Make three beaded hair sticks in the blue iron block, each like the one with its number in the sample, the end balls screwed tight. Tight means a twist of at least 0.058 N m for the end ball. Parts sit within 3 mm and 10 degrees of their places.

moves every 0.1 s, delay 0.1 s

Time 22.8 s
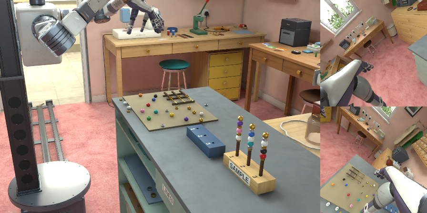C522 R485559612500600500593500537096t515488623i521606624m504606625r487607622l472604602e414557554 L488578735500600500407500463096t515512623i521394624m504394625r487393622l472396602e411563780

hold
B500497500
B500490500
B500479500
B500468500
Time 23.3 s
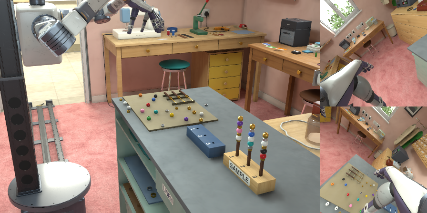C522 R485559612500600500593500537096t515488623i521606624m504606625r487607622l472604602e415557553 L488578734500600500407500463096t515512623i521394624m504394625r487393622l472396602e412563778

B500459501
B500450501
B500443501
B499437500
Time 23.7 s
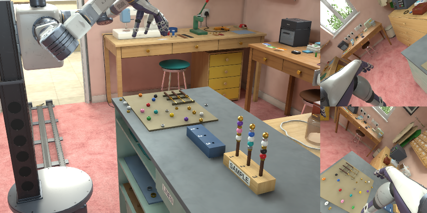C522 R491559596500600500593500537096t515488623i521606624m504606625r487607622l472604602e421556538 L494578719500600500407500463096t515512623i521394624m504394625r487393622l472396602e417563764

B499434500
B500431501
B500429501
B500429501
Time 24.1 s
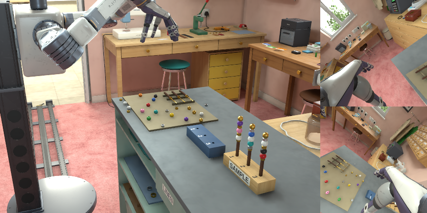C522 R503559568500600500593500538096t515488623i521606624m504606625r487607622l472604602e431556513 L506578690500600500407500462096t515512623i521394624m504394625r487393622l472396602e427563738

B500433501
B499436501
B499442500
B500448500
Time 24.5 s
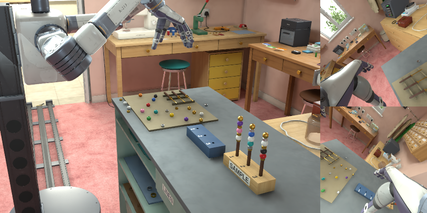C522 R512559545500600500593500538096t515488623i521606624m504606625r487607622l472604602e442557487 L515578667500600500407500462096t515512623i521394624m504394625r487393622l472396602e437563712

B500457501
B499466501
B500476500
B500486500
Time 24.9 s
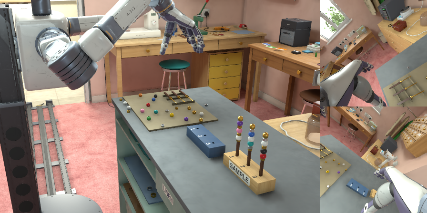C522 R520559526500600500593500538096t515488623i521606624m504606625r487607622l472604602e449557469 L522578648500600500408500462096t515512623i521394624m504394625r487393622l472396602e444563695

hold
hold
hold
hold
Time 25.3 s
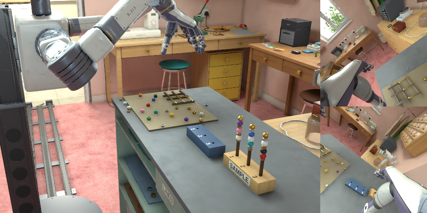C522 R520559525500600500593500538096t515488623i521606624m504606625r487607622l472604602e450557466 L523578647500600500408500462096t515512623i521394624m504394625r487393622l472396602e446563691

hold
hold
hold
hold
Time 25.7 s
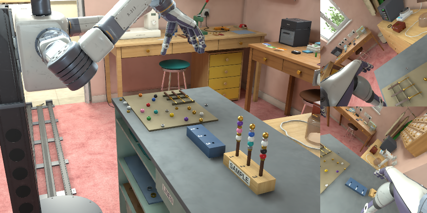C522 R520559524500600500593500538096t515488623i521606624m504606625r487607622l472604602e450557466 L523578647500600500408500462096t515512623i521394624m504394625r487393622l472396602e445563692

hold
R500497500e500497500 L500497500e500497500
R500490500e500490500 L500490500e500490500
R500481500e500481500 L500481500e500482500
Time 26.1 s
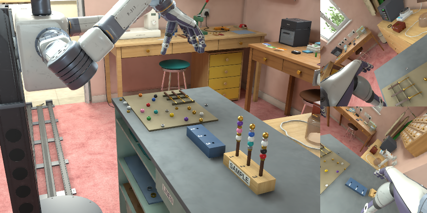C522 R520558524500600500593500538096t515488623i521606624m504606625r487607622l472604602e450556466 L523577647500600500408500462096t515512623i521394624m504394625r487393622l472396602e445563692

R500474500e499474500 L500474500e501475500
R500470500e498469500 L500470500e501473499
R500473500e498471500 L500473500e500474499
R500477500e499476500 L500477500e500478500
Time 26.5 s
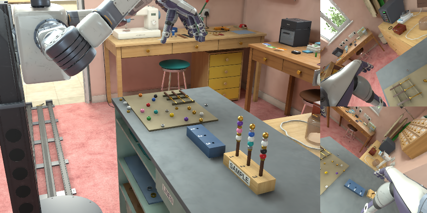C522 R520549524500600500593500538096t515488623i521606624m504606625r487607622l472604602e450547466 L523568647500600500408500462096t515512623i521394624m504394625r487393622l472396602e446555691

R500481500e500482500 L500481500e500480501
R500481500e500482500 L500481500e500482500
R500483500e500484500 L500483500e500483501
R500484500e500484500 L500484500e501484500
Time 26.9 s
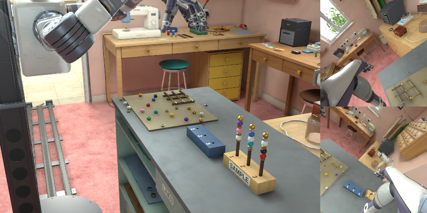C522 R520541524500600500593500538096t515488623i521606624m504606625r487607622l472604602e450539466 L523560647500600500408500462096t515512623i521394624m504394625r487393622l472396602e446547691

R500484500e500483500 L500483500e500483500
R500483500e500483500 L500483500e500483500
R500482500e500483500 L500483500e500482501
R500483500e500483500 L500483500e500482501
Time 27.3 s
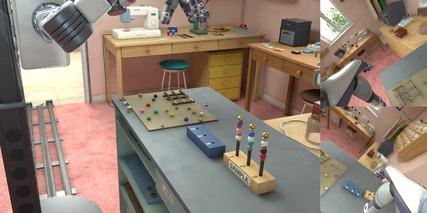C522 R520535524500600500593500538096t515488623i521606624m504606625r487607622l472604602e450532466 L523554647500600500408500462096t515512623i521394624m504394625r487393622l472396602e446540691

R500486500e502488500 L500486500e500485501
Re503495500 L500492500e500490501
hold
hold
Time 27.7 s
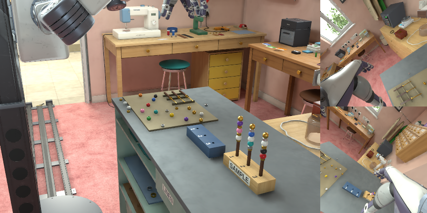C522 R520530524500600500593500538096t515488623i521606624m504606625r487607622l472604602e450528466 L523549647500600500408500462096t515512623i521394624m504394625r487393622l472396602e446535691

hold
hold
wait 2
Ri501500500r500489501l500498501
Ri502500500m501500500r500458494l502476507
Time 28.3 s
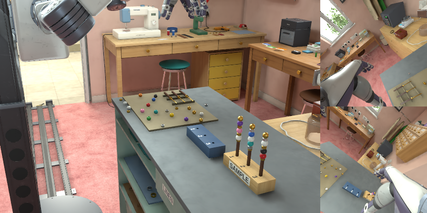C522 R520530524500600500593500538096t515488623i521606624m504606625r487607622l472604602e451528466 L523549647500600500408500462096t515512623i521394624m504394625r487393622l472396602e445535692

Ri502500500m502500500r502437467l506446496
Rm502500500r503449447l507439468
Rr502477457l505461455
Rl501489465
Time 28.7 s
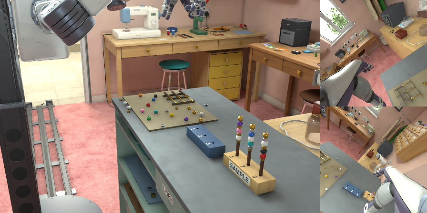C522 R520530524500600500593500538096t515488623i523605624m506606625r489543591l477550598e451528466 L523549647500600500408500462096t515512623i521394624m504394625r487393622l472396602e446535691

Rr500500496l500501484
Rt500501500i501499500m500499500r500501495
Rt500512501i501485501m500488500l501500497 L497500503
Ri500485501 L493500508500499500500
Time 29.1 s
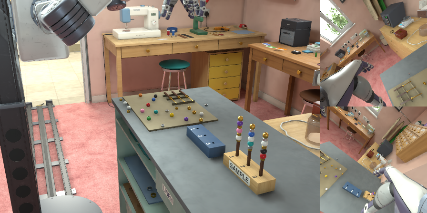C522 R520530524500600500593500538096t515488623i523605624m506606625r490540569l478539561e451528466 L523549647500600500408500462096t515512623i521394624m504394625r487393622l472396602e446535691

Rt500514501i500487500m500488500r500500499 L485500519500498500500
Rt500512500i500488500m500488500 L476500530500497500500
Rt500513500i500488500m500488500 L468500541500496500500
Rt500513500i500488500m500488500 L462500547500495500500
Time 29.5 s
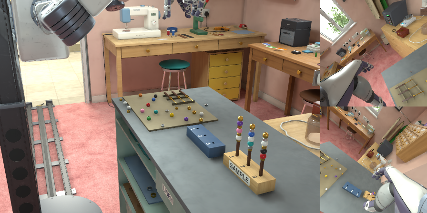C522 R520530524500600500593500538074t515502624i524589625m506593625r490540566l479539560e451528466 L519549651500600500408500460096t515512623i521394624m504394625r487393622l472396602e442536697

Rt500512500i500488500m500488500 L460499549500494500500e461498543
Rt500510500i500488500m500488500 L459500549500494501500e456491543
Rt500509500i500493500m500488500 L460499549500495501500
Rt500509500i500495500m500495500 L459500550500495501500
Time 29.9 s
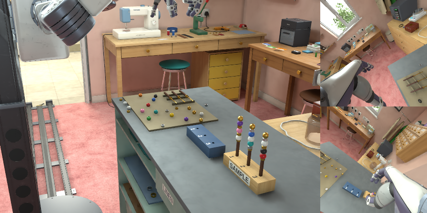C522 R520530525500600500593500538039t515519624i524571625m506575625r490540566l479539560e451528466 L503549671501600500411501453096t515512623i521394624m504394625r487393622l472396602e427537713

Rt500503500i500497500m500495500 L459499551500495500500
Rt500504500m500496500 L459500551500494501500
Rt500504499i500497499m500496499r500500499l500500499 L459500550500494501500
Rt501515496i499492498m500492497r500500497l500500498 L460500550500494501500e444501522
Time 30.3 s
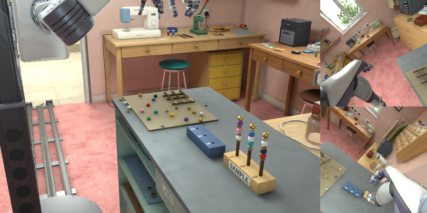C522 R520530524500600500593500538025t515526625i524566625m506567626r490540566l479539560e450528466 L487549689501600500415501448096t515512623i521394624m504394625r487393622l472396602e408538725

Rt500501500i500501500m501500500r500499500l500501500 L460500549500495500500e442499518
Ri500502501m500502501r500500501l500500501 L460500549500495500500e441498514
Rl500500501 L461500547500495501500e444499510
L464499545500495501500e447496506
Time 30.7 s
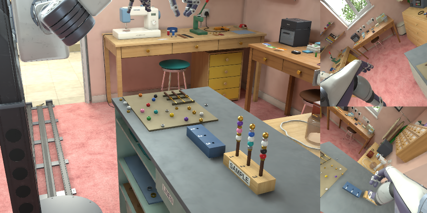C522 R520530524500600500593500538018t515531624i524564625m506564625r490540566l479539559e451528466 L471549707500600500419500442096t515512623i521394624m504394625r487393622l472396602e386538731

L471500536500496500500
L480500525500497500500
L489500513
hold
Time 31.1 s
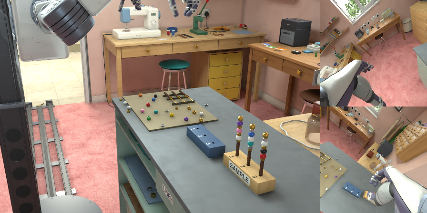C522 R520530525500600500593500538021t515529624i524565626m506566625r490540566l478539560e451528466 L459549721500600500422500437096t515512623i521394624m504394625r487393622l472396602e369537732

hold
hold
hold
hold
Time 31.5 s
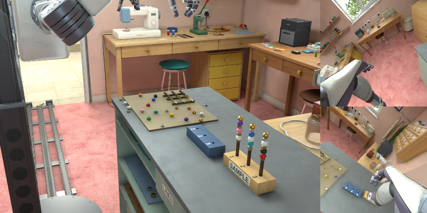C522 R520530524500600500593500538021t515529624i524565626m506566625r490540566l478539560e451528466 L458549723500600500422500437096t515512623i521394624m504394625r487393622l472396602e368537732

R501502500501501500500
R505506500502502500500
R510512500505504500500
R515518500508506501500
R519525501511509501500
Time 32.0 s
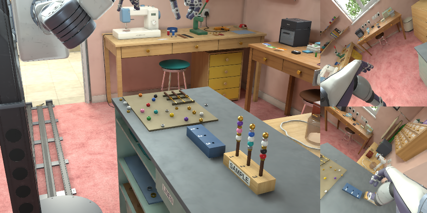C522 R523533525500600504594499535021t515529624i524565626m506566625r490540566l478539560e451530466 L458549723500600500422500437096t515512623i521394624m504394625r487393622l472396602e368537732

R524531504513511501500e508535504
R527537509515512501500e513543509
R530542515516512502500e514548512
R531548522518513502500e515551517
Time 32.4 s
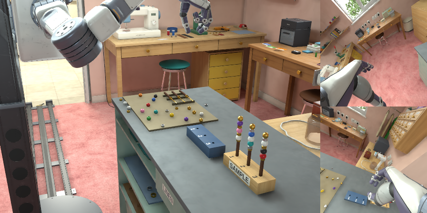C522 R531545528499598521598496521021t515529624i524565626m506566625r490540566l478539560e454542467 L458549723500600500422500437096t515512623i521394624m504394625r487393622l472396602e368537732

R532552530518513503500e516553522
R531557539517511504500e518555529
R530563548514508505500e520554536
R527570559511504506500e521552542
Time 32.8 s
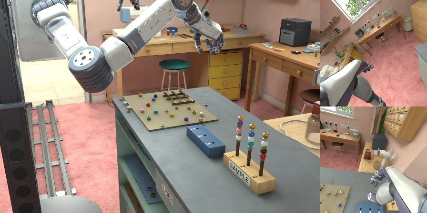C522 R543565541499590543600499505021t515529624i524565626m506566625r490540566l478539560e460562475 L458549723500600500422500437096t515512623i521394624m504394625r487393622l472396602e368537732

R522573571507500506500e522549549
R515570583504496505500e523543554
R507565593501493504500e523537559
R498557600499491502500e522531562
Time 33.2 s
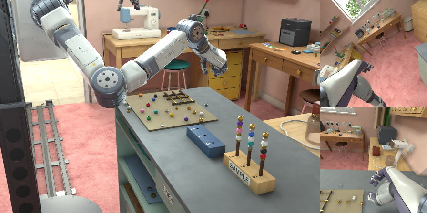C522 R550591568491586551600507506021t515529624i524565626m506566625r490540566l478539560e468580493 L458549723500600500422500437096t515512623i521394624m504394625r487393622l472396602e368537732

R490547602498490500500e519525562
R483538602498490499500e516519561
R478529598498490498500e513514559
R475521591498489496500e511509555
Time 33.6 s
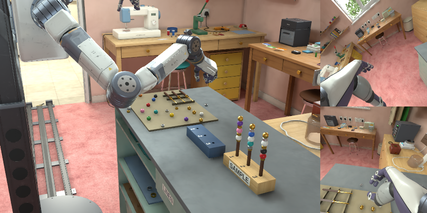C522 R545609606484587547598508519021t515529624i524565626m506566625r490540566l478539560e475590517 L458549723500600500422500437096t515512623i521394624m504394625r487393622l472396602e368537732

R473514582498489495500e508506550
R474509570498491495500e506503543
R475505558498492495500e504501537
R480503545498494496500e502499528
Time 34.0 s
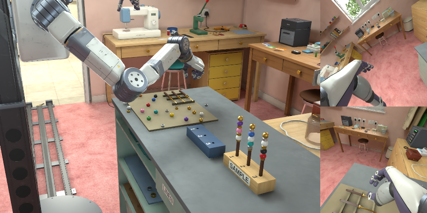C522 R534614636483589543595504532021t515529624i524565626m506566625r490540566l478539560e478593536 L458549723500600500422500437096t515512623i521394624m504394625r487393622l472396602e368537732

R485501532499495497500e501499520
R491500519500497498500e501499512
hold
R499500502
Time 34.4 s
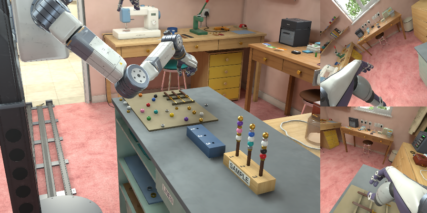C522 R529614647484590540593500537021t515529624i524565626m506566625r490540566l478539560e479592545 L458549723500600500422500437096t515512623i521394624m504394625r487393622l472396602e368537732

hold
hold
hold
R500504499
R500509499
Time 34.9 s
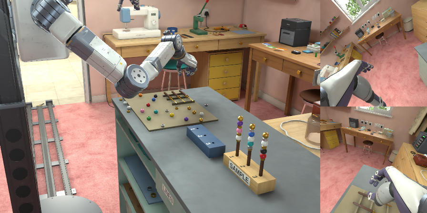C522 R529614647484590541593500537021t515529624i524565626m506566625r490540566l478539560e479592545 L458549723500600500422500437096t515512623i521394624m504394625r487393622l472396602e368537732

R500519499
R500526500
R500532500
R500531500
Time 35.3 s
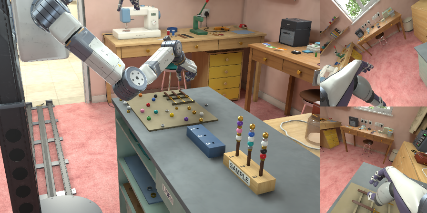C522 R529622647484590541593500537021t515529624i524565626m506566625r490540566l478539560e477594545 L458549723500600500422500437096t515512623i521394624m504394625r487393622l472396602e368537732

R500526499
R500517500500501499500
hold
hold
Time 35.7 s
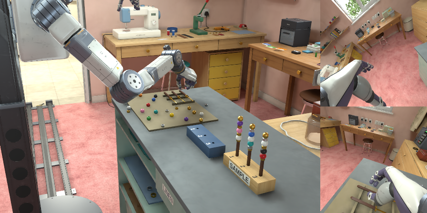C522 R529631647484590540593500537021t515529624i524565626m506566625r490540566l478539560e474597545 L458549723500600500422500437096t515512623i521394624m504394625r487393622l472396602e368537732

hold
R500500500
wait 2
R500504500
R500509500
R500514499
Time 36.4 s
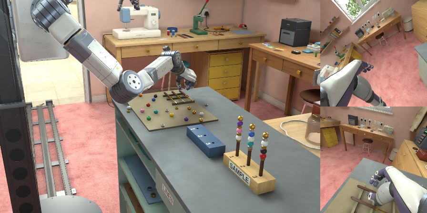C522 R529632647485590541593500537021t515529624i524565626m506566625r490540566l478539560e474597545 L458549723500600500422500437096t515512623i521394624m504394625r487393622l472396602e368537732

R500515499
R500514500
R499512500
R500507500
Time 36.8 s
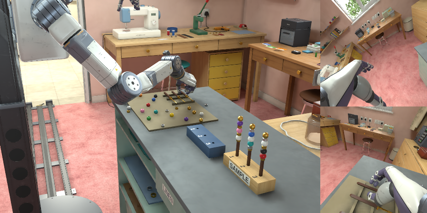C522 R529637647484590541593500537021t515529624i524565626m506566625r490540566l478539560e472599546 L458549723500600500422500437096t515512623i521394624m504394625r487393622l472396602e368537732

R500503500
hold
Rt500505500i500494500m500495500
hold
Rt500505500i500494500m500495500
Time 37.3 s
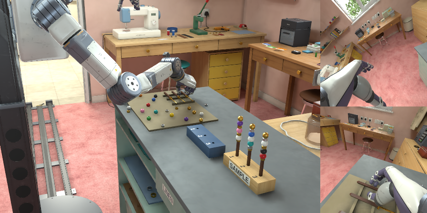C522 R529638647484590541593500537020t515529624i524564626m506565625r490540566l478539560e472599546 L458549723500600500422500437096t515512623i521394624m504394625r487393622l472396602e368537732

Rt500505500i500494500m500495500
Rt500504500i500494500m500495500
Rt500504500i500494500m500495500
Rt500505500i500494500m500495500
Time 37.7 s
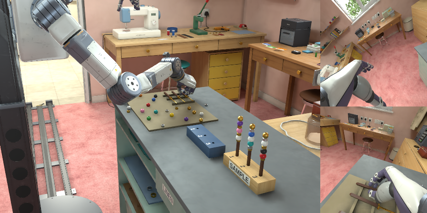C522 R529638647484590541593500536006t515536624i524556626m506558625r490540566l478539560e472599546 L458549723500600500422500437096t515512623i521394624m504394625r487393622l472396602e368537732

Rt500502499i500497499m500499499
Rt500506498i499497498m500498498r500500498l501500498
Rr500500497l501500497
Rt501508498i499496499m500497499r500500497
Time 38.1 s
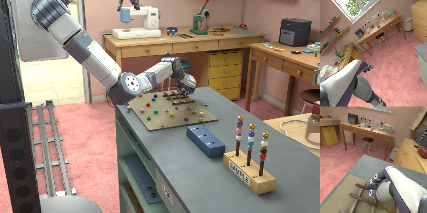C522 R529638647485590541593500536004t515536625i524553626m506556626r490540566l478539560e472599546 L458549723500600500422500437096t515512623i521394624m504394625r487393622l472396602e368537732

Rt501507498r500500497l500500497
hold
hold
R500496500m500496498r500501498l500501499
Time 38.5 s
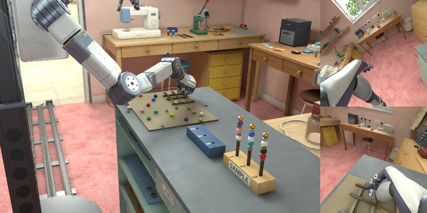C522 R529638647485590541593500536002t515537624i524553626m506556626r490540562l479539556e472599546 L458549723500600500422500437096t515512623i521394624m504394625r487393622l472396602e368537732

R500489500
R500476500
R500465498499500500500e511489495
R501457489496500499500
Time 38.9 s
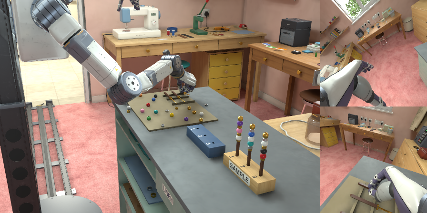C522 R529634647485590541593500536000t516539624i524550625m506555625r490541560l478540555e472598546 L458549723500600500422500437096t515512623i521394624m504394625r487393622l472396602e368537732

R502457477492500497500
R504469461487500495500
R505483449483500494500
R506493442480499494500
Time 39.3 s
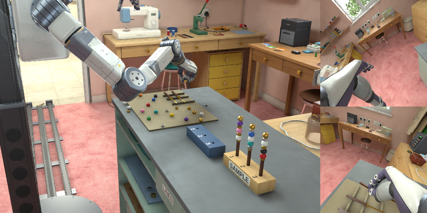C522 R530619639488594533593499536000t516539624i524550625m506555625r490541560l478540555e478593540 L458549723500600500422500437096t515512623i521394624m504394625r487393622l472396602e368537732

R507496440480499493500
R507496440480500493500e506484465
R506496441479500493500
R506496441479500493500t499504499m500497499r500501499
